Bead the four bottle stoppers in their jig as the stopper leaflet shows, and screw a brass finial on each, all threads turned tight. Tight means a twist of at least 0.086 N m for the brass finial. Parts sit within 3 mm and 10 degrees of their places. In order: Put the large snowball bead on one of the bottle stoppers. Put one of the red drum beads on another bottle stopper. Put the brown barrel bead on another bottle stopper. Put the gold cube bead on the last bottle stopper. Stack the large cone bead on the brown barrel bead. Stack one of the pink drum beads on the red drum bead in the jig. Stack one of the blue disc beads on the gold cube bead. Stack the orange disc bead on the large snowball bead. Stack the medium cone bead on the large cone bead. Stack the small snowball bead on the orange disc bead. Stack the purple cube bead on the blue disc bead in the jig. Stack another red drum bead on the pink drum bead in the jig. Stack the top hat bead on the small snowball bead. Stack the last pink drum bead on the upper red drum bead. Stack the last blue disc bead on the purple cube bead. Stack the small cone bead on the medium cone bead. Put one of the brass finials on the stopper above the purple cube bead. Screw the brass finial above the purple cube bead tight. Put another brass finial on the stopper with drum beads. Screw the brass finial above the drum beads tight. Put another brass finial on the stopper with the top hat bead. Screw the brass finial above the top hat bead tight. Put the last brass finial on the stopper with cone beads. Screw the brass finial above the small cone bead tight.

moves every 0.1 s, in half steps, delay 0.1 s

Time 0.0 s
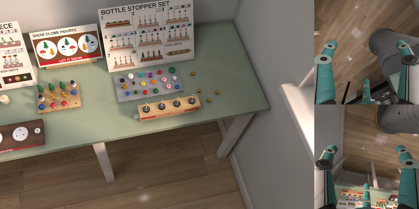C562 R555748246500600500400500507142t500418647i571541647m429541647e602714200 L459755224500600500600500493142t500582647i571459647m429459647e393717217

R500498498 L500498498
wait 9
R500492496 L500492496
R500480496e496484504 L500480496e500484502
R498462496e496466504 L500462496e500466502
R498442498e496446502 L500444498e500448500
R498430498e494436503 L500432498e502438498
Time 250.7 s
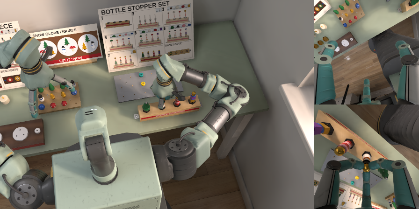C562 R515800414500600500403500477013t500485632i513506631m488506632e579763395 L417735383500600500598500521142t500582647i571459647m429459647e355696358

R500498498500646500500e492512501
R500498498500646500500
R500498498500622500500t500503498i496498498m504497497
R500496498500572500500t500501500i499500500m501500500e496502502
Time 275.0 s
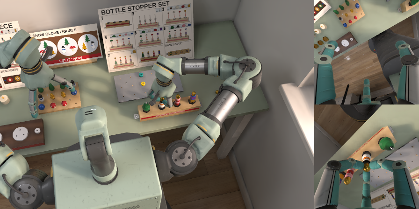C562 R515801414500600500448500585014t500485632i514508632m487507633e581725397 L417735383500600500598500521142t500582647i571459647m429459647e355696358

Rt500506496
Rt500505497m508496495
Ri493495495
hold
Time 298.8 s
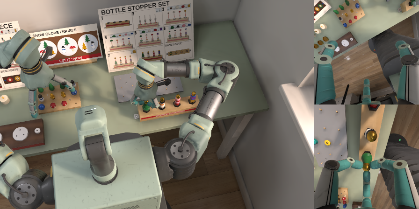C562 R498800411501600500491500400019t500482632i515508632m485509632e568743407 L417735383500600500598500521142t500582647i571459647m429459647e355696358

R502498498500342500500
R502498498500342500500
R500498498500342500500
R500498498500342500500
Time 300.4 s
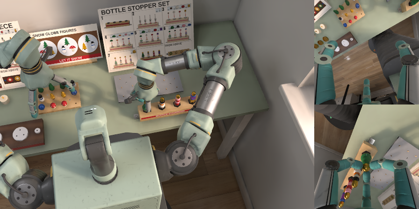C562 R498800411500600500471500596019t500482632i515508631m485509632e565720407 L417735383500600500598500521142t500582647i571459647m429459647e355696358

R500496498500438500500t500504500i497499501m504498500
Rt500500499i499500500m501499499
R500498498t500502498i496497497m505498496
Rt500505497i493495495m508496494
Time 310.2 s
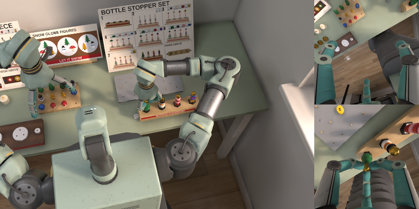C562 R498800411500600500548500412013t500485632i513507631m488507632e568738407 L417735383500600500598500521142t500582647i571459647m429459647e355696358

R500498498500662500500
R500498498500660500500
R500498498500660500500
R500498498500660500500
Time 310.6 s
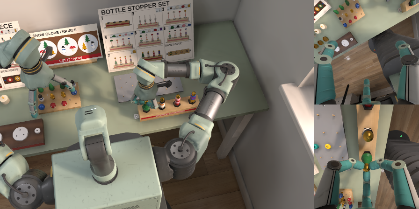C562 R498800411500600500461500408013t500485632i513507631m488507632e568745406 L417735383500600500598500521142t500582647i571459647m429459647e355696358

R500498498500660500500
R500498498500660500500
R500498498500662500500
R500498498500662500500
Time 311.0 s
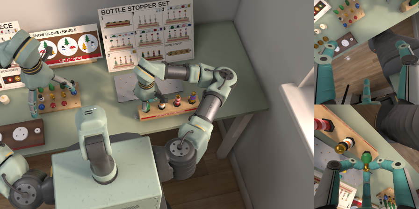C562 R498800411500600500404500473013t500485632i513507631m488507632e567752406 L417735383500600500598500521142t500582647i571459647m429459647e355696358

R500498498500662500500
R500498496500650500500t500504497i494498497m506496496
R500498496500602500500t500501499i498499499m502498499
R500496496500538500500t500499500i501500500m499500500
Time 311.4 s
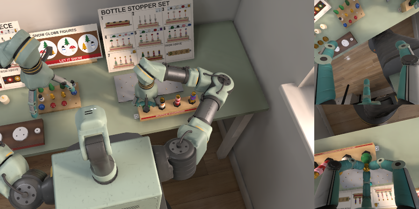C562 R498801411500600500417500556013t500485632i513507632m488507632e566760404 L417735383500600500598500521142t500582647i571459647m429459647e355696358

R500496498500460500500t500498500i502501500m498501500
R500498498500400500500t500498500i502501500m498501500
R500498498500362500500
R500498498500348500500
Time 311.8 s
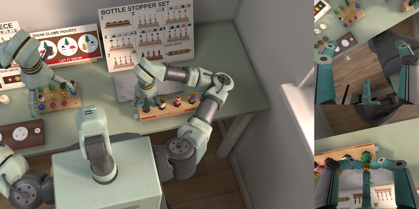C562 R498801411500600500408500539018t500482632i515508632m485508632e566760405 L417735383500600500598500521142t500582647i571459647m429459647e355696358

R500496498500344500500
R500496498500342500500m499501500
R502498498500342500500i500501500
R500498498500342500500
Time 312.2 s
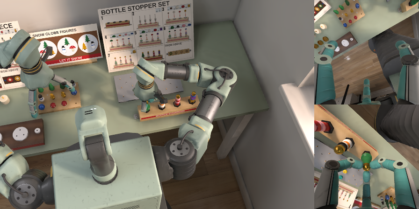C562 R498800411500600500411500455019t500482632i515508632m485509633e567752406 L417735383500600500598500521142t500582647i571459647m429459647e355696358

R500498498500342500500
R500496498500342500500
R500496498500342500500
R502496498500342500500
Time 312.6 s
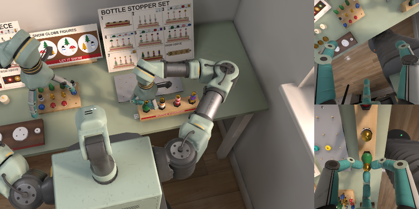C562 R498800411501600500478500402020t500482632i515509632m484509633e568744407 L417735383500600500598500521142t500582647i571459647m429459647e355696358

R500498498500342500500
R500498498500342500500
R500498498500342500500
R500496498500342500500i501500500
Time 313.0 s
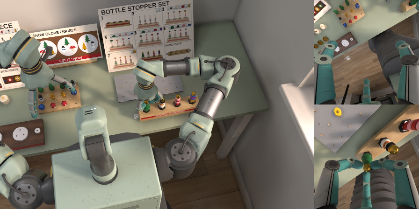C562 R498801411501600500561500421020t500482632i515509632m484509633e568738407 L417735383500600500598500521142t500582647i571459647m429459647e355696358

R500496498500342500500t500499500
R500498496500342500500
R500498496498340500500
R500498498500340500500
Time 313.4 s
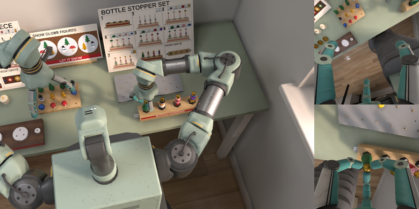C562 R498800411500600500600500497021t500481632i516509632m484509633e567731407 L417735383500600500598500521142t500582647i571459647m429459647e355696358

R500496498500342500500
R502498498500342500500
R502498498500342500500
R502498498500342500500i500500501
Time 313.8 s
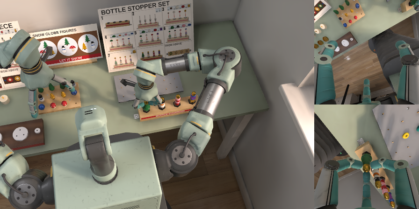C562 R498801411500600500566500575021t500481632i516509632m484509633e566726407 L417735383500600500598500521142t500582647i571459647m429459647e355696358

R500496498500342500500
R500498498500342500500
R500498498500342500500
R500498498500350500500t500504500i496498500m504498500
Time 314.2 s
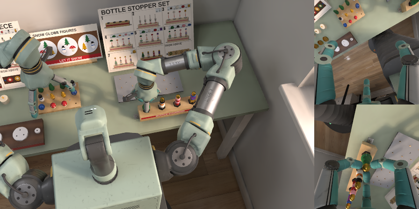C562 R498800411500600500484500599021t500481632i516509633m484509633e565720407 L417735383500600500598500521142t500582647i571459647m429459647e355696358

R500496498500390498500t500505500i495498500
R500496498500438498500t500505500i495497499m504497500
Rt500499500i499499499m501499499
R500498498500494500500t500501498i496497497m504498497
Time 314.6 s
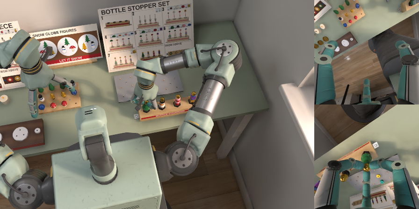C562 R498800411500600500432500573015t500485633i513508633m486508634e564717407 L417735383500600500598500521142t500582647i571459647m429459647e355696358

Rt500505496i493496494m508496494
Rt500507495i491495493m510495493
Rt500506496i492495494m509496494
hold
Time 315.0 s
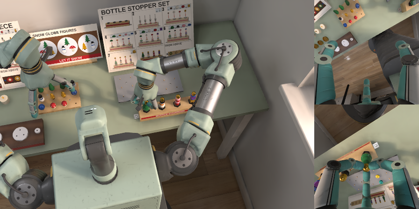C562 R498801411500600500431500573013t500485632i512507632m488507632e564717407 L417735383500600500598500521142t500582647i571459647m429459647e355696358

Rm508496495
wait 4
R502494498
hold
hold
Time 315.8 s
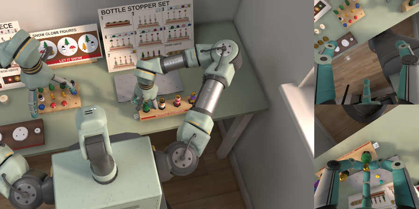C562 R498801411500600500431500573013t500485632i512507632m488507632e564717407 L417735383500600500598500521142t500582647i571459647m429459647e355696358

hold
R500496498500540500500t500507495i490494493m510494493
R500496498500582500500t500512492i484491488m515491488
R500498498500616500500t500513491i483490486m517490486
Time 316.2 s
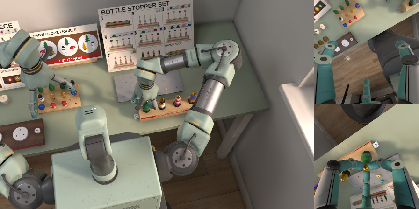C562 R498800411500600500438500579012t500485631i512506632m488507632e564717407 L417735383500600500598500521142t500582647i571459647m429459647e355696358

R500498496500628500500
R500498498500630500500
R500498498500632500500
R500498498500632500500
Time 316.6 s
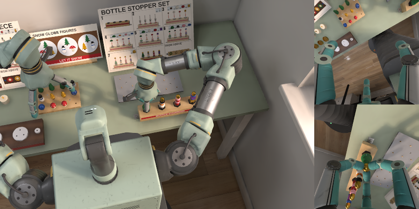C562 R498800411500600500503500600012t500485631i512506632m488507632e565721407 L417735383500600500598500521142t500582647i571459647m429459647e355696358

R500498498502634500500
R500498498502634500500
R500498498502630500500
R500498498502618502500
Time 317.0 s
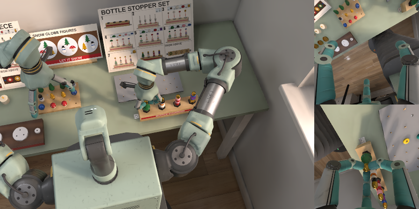C562 R498800411500600500570500571012t500485631i512506632m488507632e566725407 L417735383500600500598500521142t500582647i571459647m429459647e355696358

R500498498502606500500
R498498498500596500500
R498498498500590500500
R498498498500588500500
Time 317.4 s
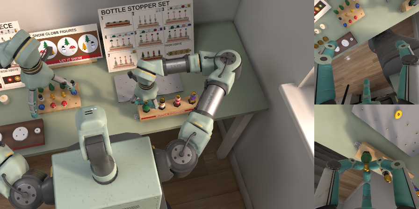C562 R498800411500600500598500520012t500485631i513506632m489507631e567730407 L417735383500600500598500521142t500582647i571459647m429459647e355696358

R500496498502588500500i482491486m515489486
R500498498502588500500t500512492i484493488m513489488
R500498498502588500500t500509494i487495491m510491492
R500498498500588500500
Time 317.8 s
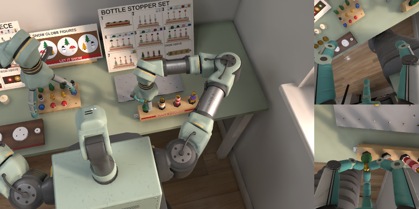C562 R498800411500600500596500471012t500485632i513506632m489507632e568733407 L417735383500600500598500521142t500582647i571459647m429459647e355696358

R500498498500588500500t500510494i486494491m511490491
R500498498500588500500t500512492i484494489m512489489
R500498498500586500500t500513491i482493487m514488487
R500498498500570500500i481493486m514487487
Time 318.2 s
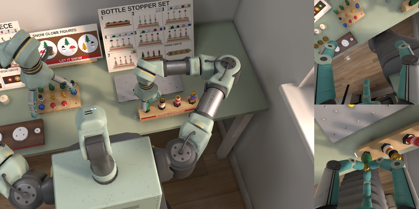C562 R498800411500600500571500430012t500485632i513505632m489508632e568737407 L417735383500600500598500521142t500582647i571459647m429459647e355696358

R500498498500552500500
R500498498502538500500i480494486
R500498498500494500500
R500498498500482500500
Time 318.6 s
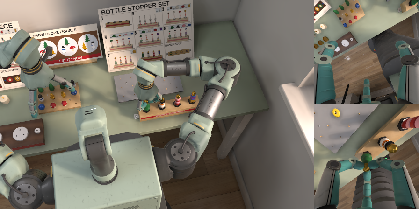C562 R498800411501600500548500412012t500485632i514505632m489508632e568739407 L417735383500600500598500521142t500582647i571459647m429459647e355696358

hold
hold
hold
Rt500510494i486495491m511491491
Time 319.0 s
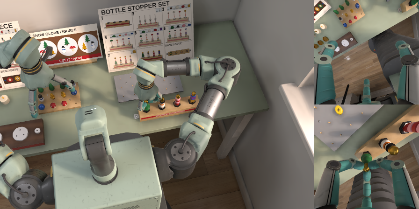C562 R498800411501600500556499417012t500485632i513505632m489508632e568739407 L417735383500600500598500521142t500582647i571459647m429459647e355696358

Rt500503498i495499498m503497498
Rt500499500i501500500m499500500
Rt500497500i502501500m498501500
Rt500496500i502502500m497501500
Rt500496500i503502500m497501500
Rt500498500
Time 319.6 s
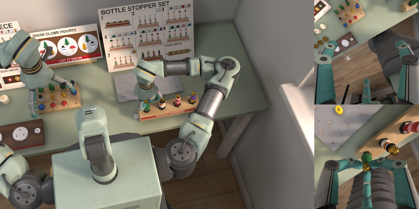C562 R498800411501600500556499417019t500481632i515506633m486509632e568739407 L417735383500600500598500521142t500582647i571459647m429459647e355696358

hold
Ri501502500m498501500
hold
Rt500500501i500502500
hold
Ri500501500m499500501
Rm499500500
Rm499500500
R500482498t500491500i508505500m492504500
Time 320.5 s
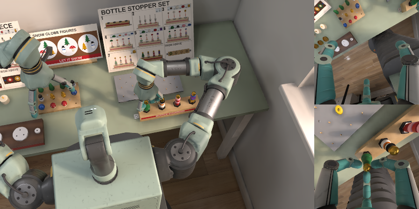C562 R498800411501600500556499417024t500480633i518510633m483511632e568739407 L417735383500600500598500521142t500582647i571459647m429459647e355696358

R500458498t500490500i509505500m491505500
R506430497500502502500
R514412499500506502500t500499500i501501500m499500500
R522416498500528500500t500497501i505503503m495503503
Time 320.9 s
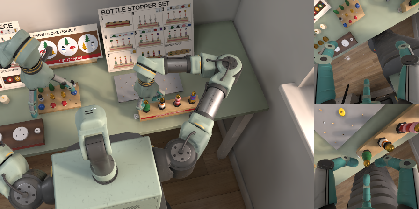C562 R499794411500600500555500417043t500470633i526514633m475515632e568736407 L417735383500600500598500521142t500582647i571459647m429459647e355696358

R524432498500560500500t500493507i512507513m488507513
R528448498500590500500t500488512
R532454499500606500500
R538454499500612500500
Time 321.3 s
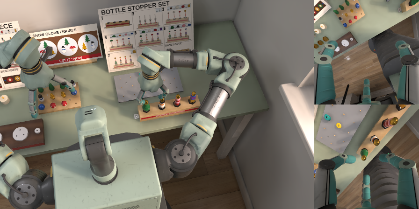C562 R503783411500600500525500403067t500461643i537521645m463521644e572730405 L417735383500600500598500521142t500582647i571459647m429459647e355696358

R542450498500616500500t500497501
R544448498500618500500t500499500
R546446498500618498500t500499500
R544448500500614498500
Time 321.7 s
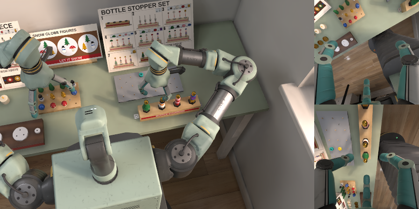C562 R509775411499600500462500408070t500457645i538522646m462522645e577729401 L417735383500600500598500521142t500582647i571459647m429459647e355696358

R542452500500608500500
R530462499500584500500
R518476498
hold
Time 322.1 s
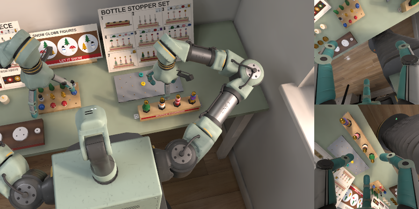C562 R516768412500600500418500442070t500457646i538522646m462522645e582728398 L417735383500600500598500521142t500582647i571459647m429459647e355696358

R502494498500506500500
hold
hold
hold
